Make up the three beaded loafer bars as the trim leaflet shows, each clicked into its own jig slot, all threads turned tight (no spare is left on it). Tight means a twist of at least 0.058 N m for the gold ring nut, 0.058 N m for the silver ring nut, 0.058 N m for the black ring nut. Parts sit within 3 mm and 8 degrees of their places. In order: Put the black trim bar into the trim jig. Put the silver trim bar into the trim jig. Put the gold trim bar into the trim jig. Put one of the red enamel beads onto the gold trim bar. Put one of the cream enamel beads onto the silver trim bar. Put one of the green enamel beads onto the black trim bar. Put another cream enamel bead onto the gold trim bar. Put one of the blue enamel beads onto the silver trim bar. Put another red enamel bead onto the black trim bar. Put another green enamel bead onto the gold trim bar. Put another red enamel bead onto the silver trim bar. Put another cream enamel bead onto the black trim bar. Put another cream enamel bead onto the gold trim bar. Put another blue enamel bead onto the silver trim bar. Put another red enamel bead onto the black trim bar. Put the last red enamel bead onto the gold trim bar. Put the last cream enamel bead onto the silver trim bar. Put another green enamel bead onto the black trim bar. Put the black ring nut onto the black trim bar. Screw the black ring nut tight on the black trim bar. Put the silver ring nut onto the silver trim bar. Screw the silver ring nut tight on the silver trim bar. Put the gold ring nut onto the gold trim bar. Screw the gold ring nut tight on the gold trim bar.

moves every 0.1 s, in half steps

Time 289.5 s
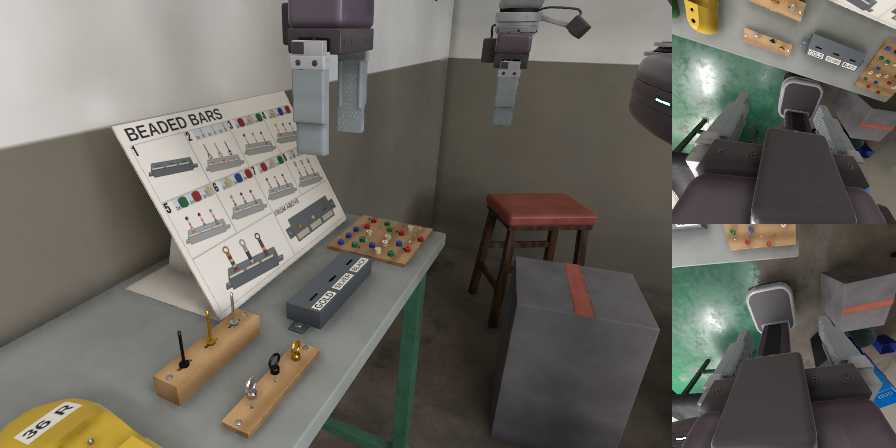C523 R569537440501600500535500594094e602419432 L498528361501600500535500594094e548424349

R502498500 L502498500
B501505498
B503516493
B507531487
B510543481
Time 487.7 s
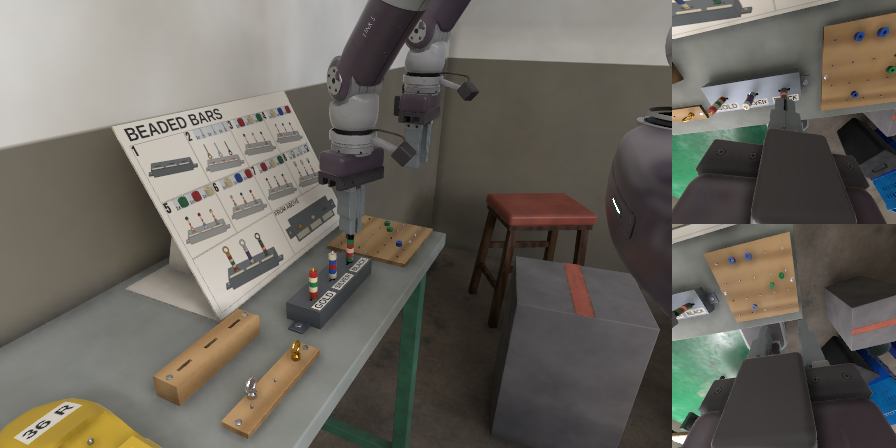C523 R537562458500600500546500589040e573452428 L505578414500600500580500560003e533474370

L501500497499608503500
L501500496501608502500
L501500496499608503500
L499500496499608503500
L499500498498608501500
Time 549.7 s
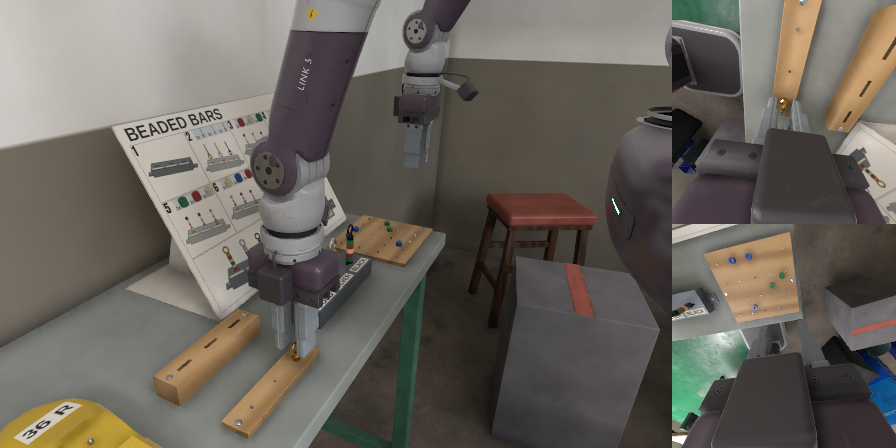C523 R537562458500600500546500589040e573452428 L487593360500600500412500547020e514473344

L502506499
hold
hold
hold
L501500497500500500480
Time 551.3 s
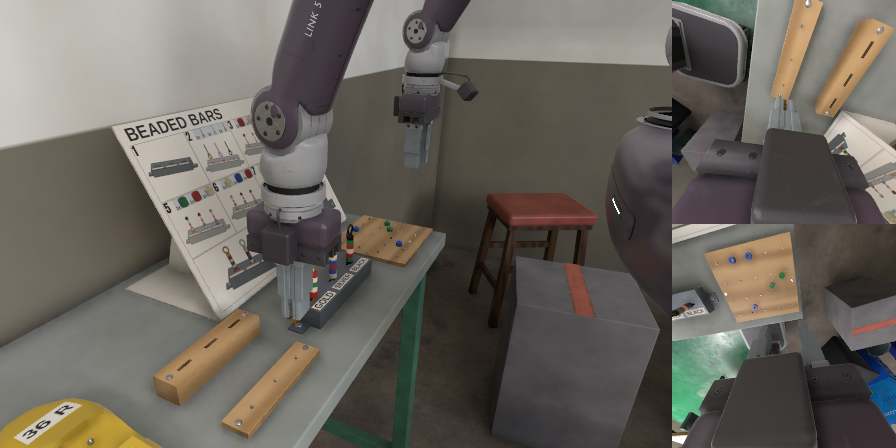C523 R537562458500600500546500589040e573452428 L488580363500600500406500533003e519464343

L511450553499458498500
L512462572501454497500
L515480579502454499500
L514492577502454499500
L512500563502456499500
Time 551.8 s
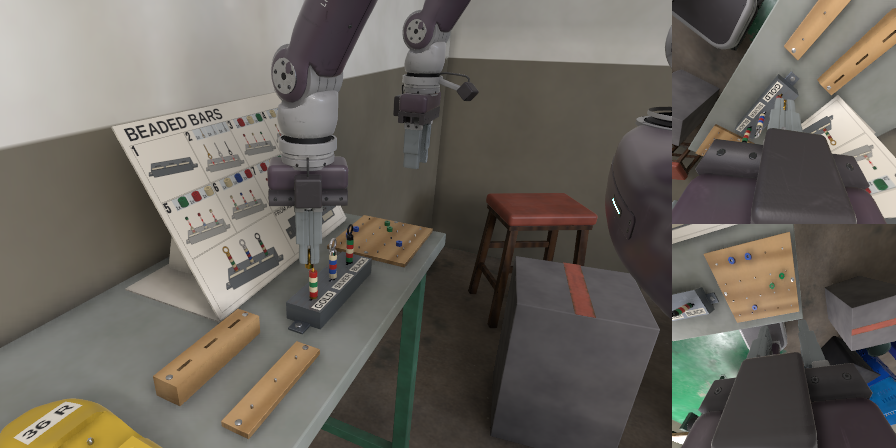C523 R537562458500600500546500589040e573452428 L491573383500600499400500490003e524462351

L508506546503460501500
L505508528503470501500
L502506508502482499500
L502504499502490499500
hold
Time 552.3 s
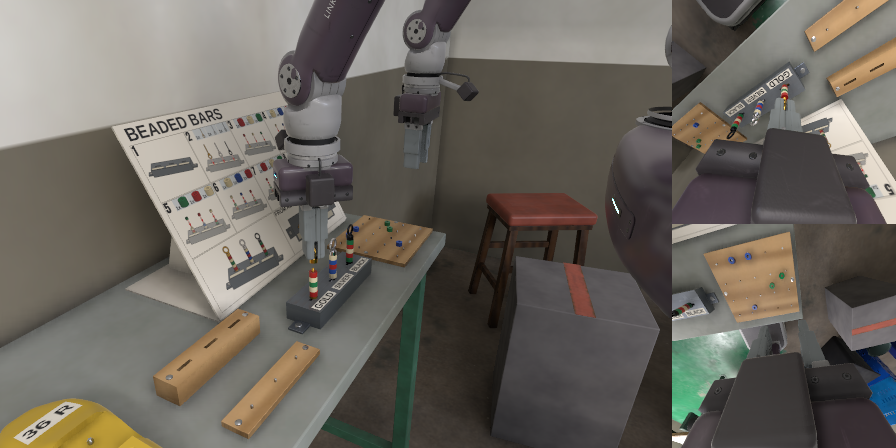C523 R537562458500600500546500589040e573452428 L491575388500600500405500470003e525465355

hold
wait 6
L499502498
L499506498
L499508498
L501506497
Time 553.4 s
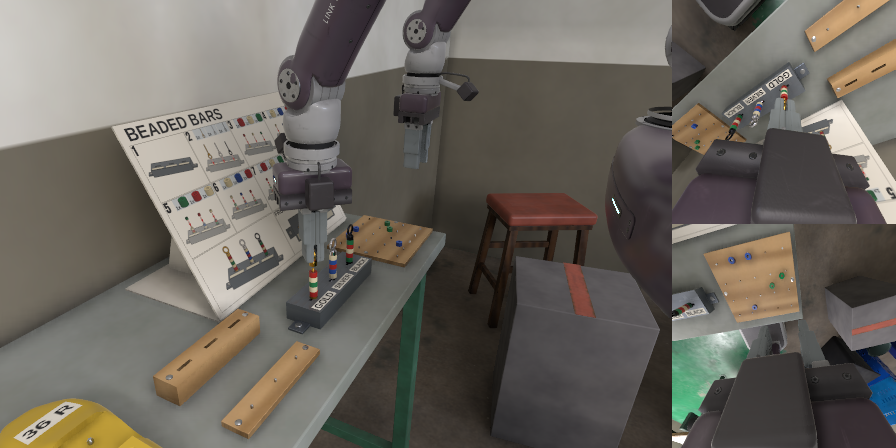C523 R537562458500600500546500589040e573452428 L491576388500600500405500470003e524466356

L501504497
L501504497
L501504497
L501504497
L501504497
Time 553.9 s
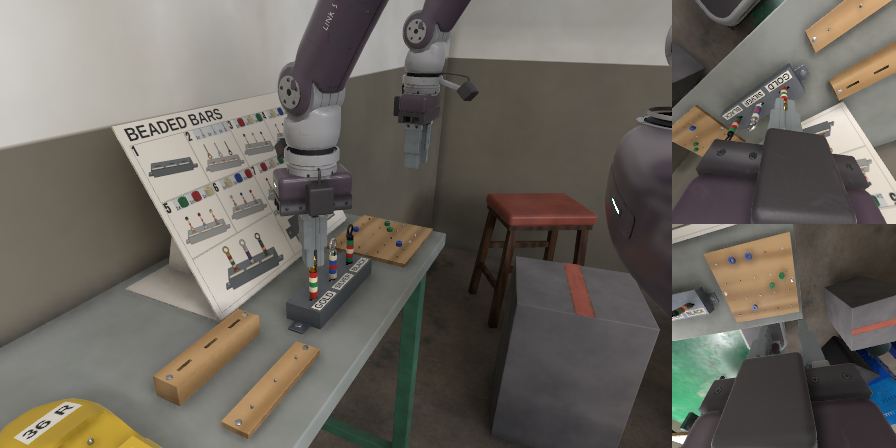C523 R537562458500600500546500589040e573452428 L491578388500600501405500470004e524467356

hold
hold
L501500497499544503500
L501500497499588503500
L501500497500602500500
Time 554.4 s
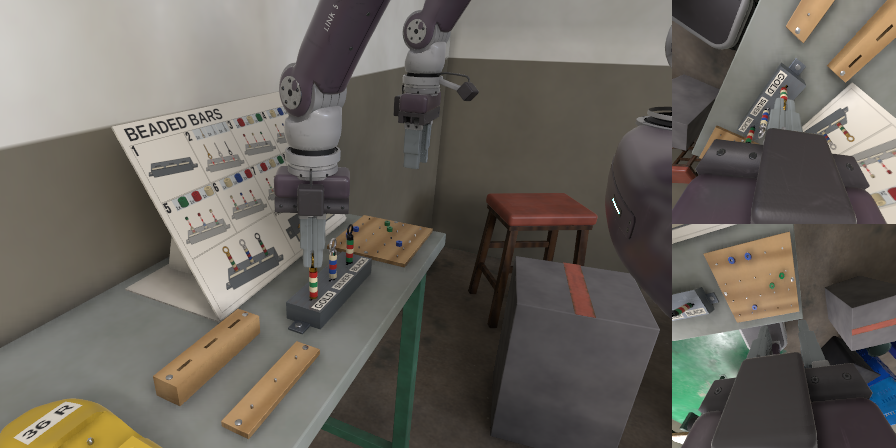C523 R537562458500600500546500589040e573452428 L491578388500600500401500512003e524467356

L501500497500604500500
L499500498498604501500
L499500498498602501500
L499500498501604502500
L499500498501604502500
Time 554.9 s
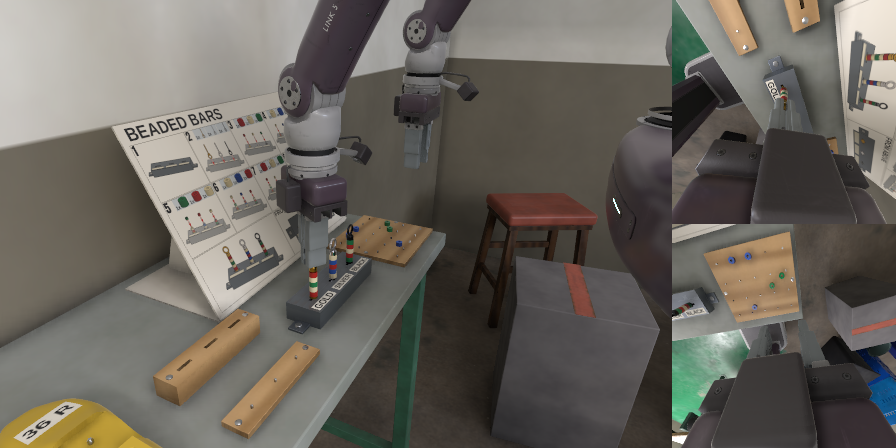C523 R537562458500600500546500589040e573452428 L491578388500600500457500590003e524467356

L499500498499604503500
L499500498499602503500
L499500498499604503500
L499500498501598502500
L499500498501560502500
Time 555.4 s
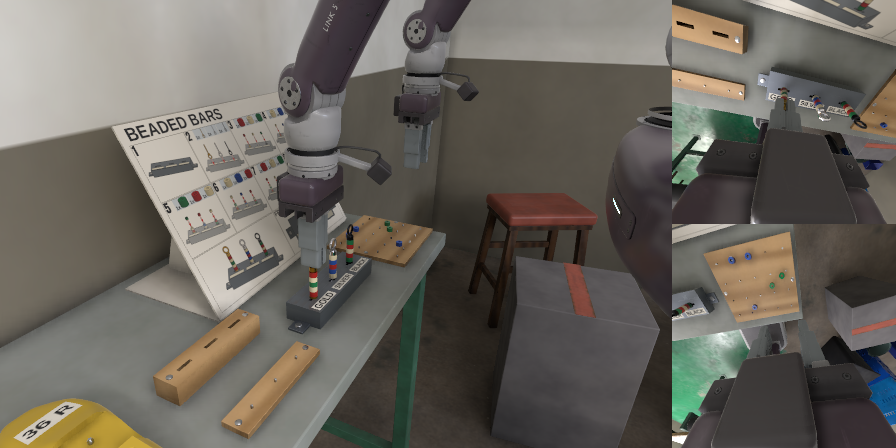C523 R537562458500600500546500589040e573452428 L491578387500600500545500589003e524467356

hold
hold
L499500498500500500500
hold
hold
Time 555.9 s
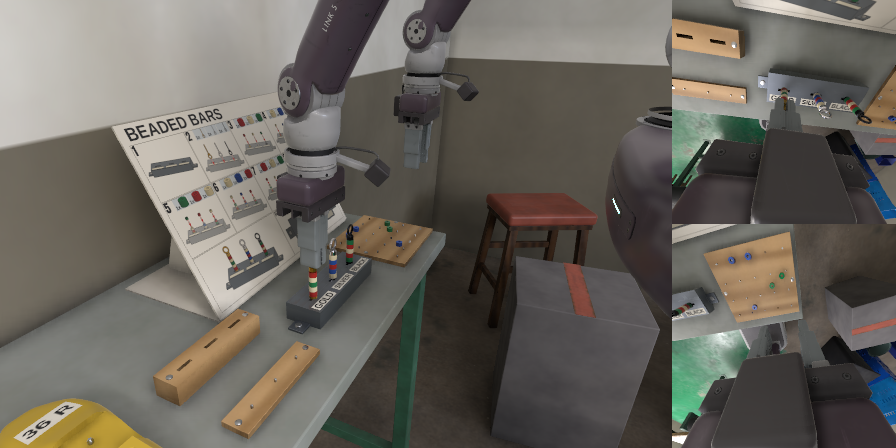C523 R537562458500600500546500589040e573452428 L491578388500600500549500587003e524468356

hold
hold
L500500500501500502524
hold
L501500497
hold
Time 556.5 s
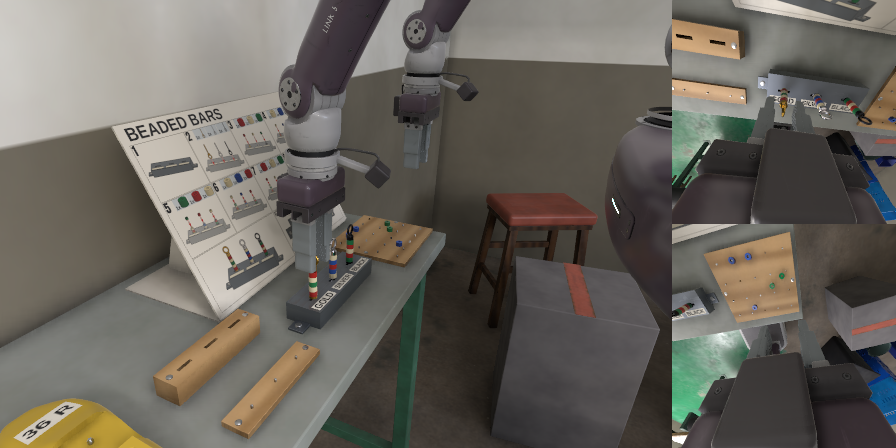C523 R537562458500600500546500589040e573452428 L491579388500600500549500587027e524468356

L501496497
hold
L501496497500478500500
L501496497500438500500
L502498499502410499500
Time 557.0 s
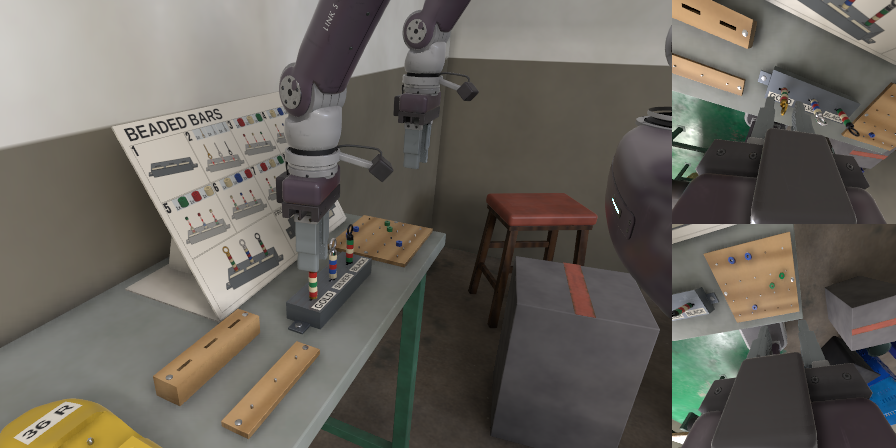C523 R537562458500600500546500589040e573452428 L491578387500600500519500598027e524467356

L502498499502404499500
L499498498502404499500
L499498498502404499500
L501498497500402500500
L501498497500402500500
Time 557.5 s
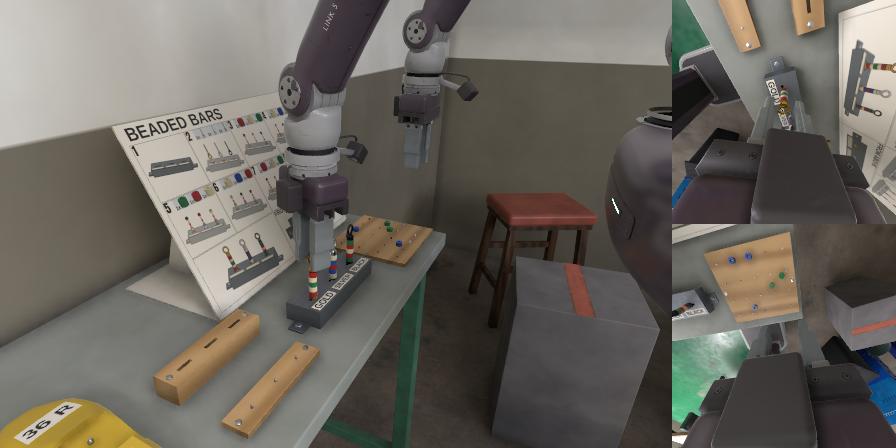C523 R537562458500600500546500589040e573452428 L491578388500600500433500574027e524467356

L502498499502402499500
L501500497502402499500
L501500497502402499500
L501498497500402500500
L501498497500402500500
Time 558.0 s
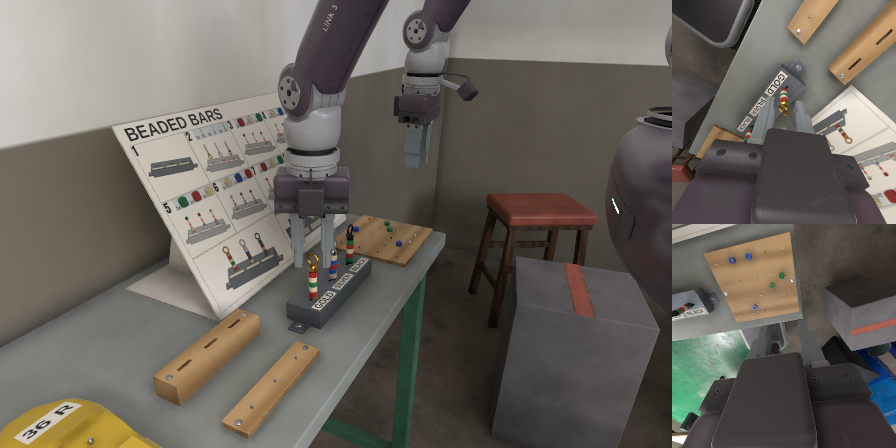C523 R537562458500600500546500589040e573452428 L491578387500600500401500490027e524467356

L502498499502402499500
L502498499502426499500
L501498497500464500500
hold
hold
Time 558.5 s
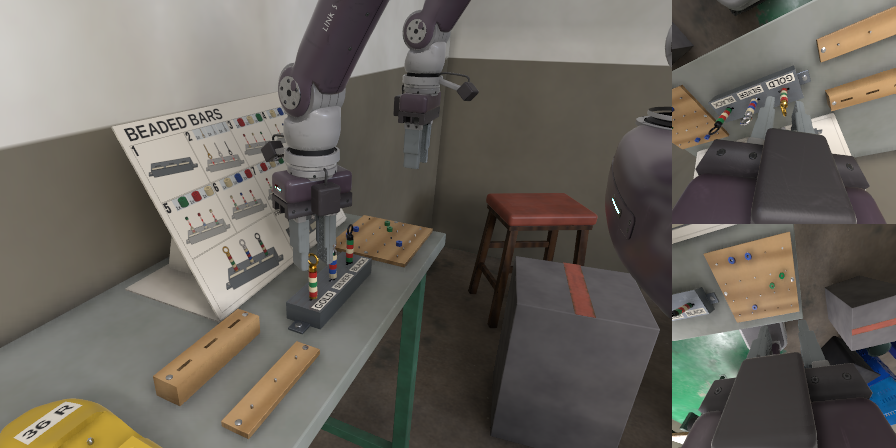C523 R537562458500600500546500589040e573452428 L491578387500600500415500448027e524467356

L499498498500502500473
hold
hold
hold
L502498499501508502500
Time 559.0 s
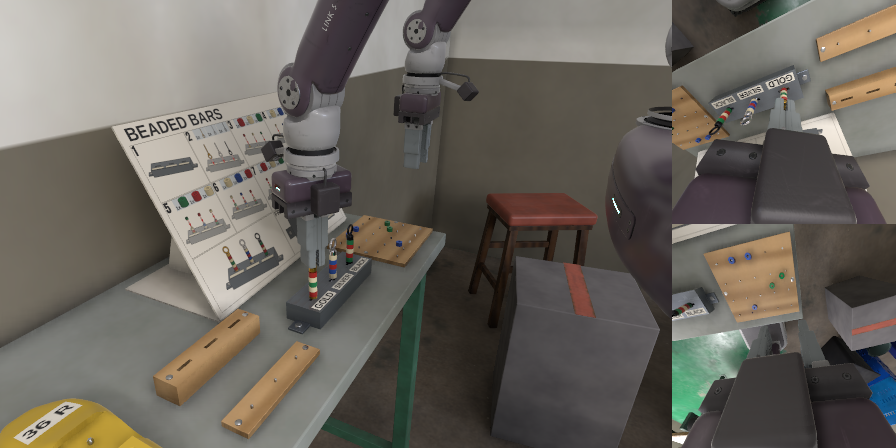C523 R537562458500600500546500589040e573452428 L491578388500600500414500449003e524467356

L502500499501546502500
L501500497500586500500
L501502497500604500500
L501502497498606501500
L502502499498606501500
